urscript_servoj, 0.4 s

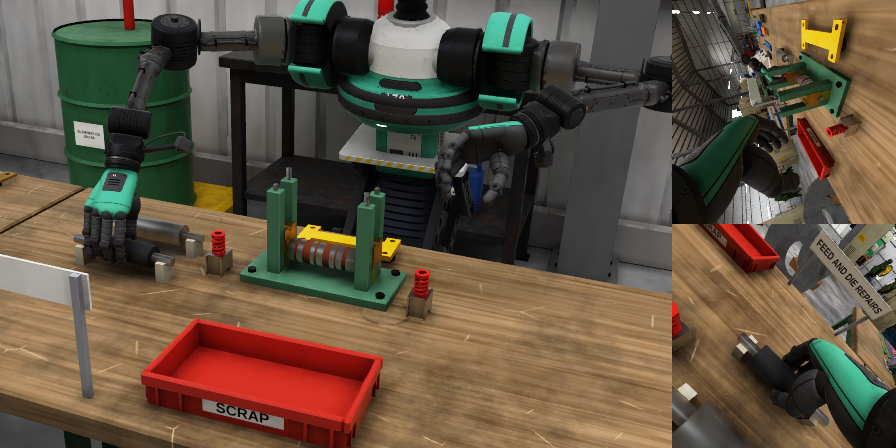R joints 104 58 -110 80 87 -40 14, 635 -331 35, -1 -1 -100, 98 21 -1, 31, tips 17 26 124, 21 74 126, 4 70 125, -13 68 122, -28 86 110. L joints 89 88 -81 125 104 -25 -86, 528 228 193, 86 -3 -50, 4 100 0, 48, tips 15 -15 124, 21 -78 125, 4 -78 126, -13 -79 121, -28 -80 109. Torso joints 234. Base. Camera 1677 408 637, -87 -30 -40, -34 94 3
servoj([1.8128, 1.0092, -1.9243, 1.4024, 1.5202, -0.6932, 0.2412]) # right
rq_move(173) # right
set_thumb([0.017, 0.026, 0.124]) # right
set_index([0.021, 0.074, 0.126]) # right
set_middle([0.004, 0.070, 0.125]) # right
set_ring([-0.013, 0.068, 0.122]) # right
set_little([-0.028, 0.086, 0.110]) # right
servoj([1.5552, 1.5342, -1.4057, 2.1777, 1.8099, -0.4423, -1.4958]) # left
rq_move(127) # left
set_thumb([0.015, -0.015, 0.124]) # left
set_index([0.021, -0.078, 0.125]) # left
set_middle([0.004, -0.078, 0.126]) # left
set_ring([-0.013, -0.079, 0.121]) # left
set_little([-0.028, -0.080, 0.109]) # left
set_torso([0.234])
set_base([0.000, 0.000, 0.0000])

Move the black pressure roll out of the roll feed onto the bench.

servoj([1.8122, 1.0143, -1.9240, 1.4115, 1.5105, -0.6908, 0.2498]) # right
rq_move(213) # right
set_thumb([0.018, 0.058, 0.111]) # right
set_index([0.021, 0.058, 0.122]) # right
set_middle([0.004, 0.059, 0.122]) # right
set_ring([-0.012, 0.062, 0.120]) # right
set_little([-0.027, 0.086, 0.109]) # right
servoj([1.5546, 1.5407, -1.4059, 2.1824, 1.8151, -0.4397, -1.5011]) # left
set_index([0.021, -0.079, 0.125]) # left
set_middle([0.004, -0.079, 0.126]) # left
set_little([-0.028, -0.081, 0.109]) # left
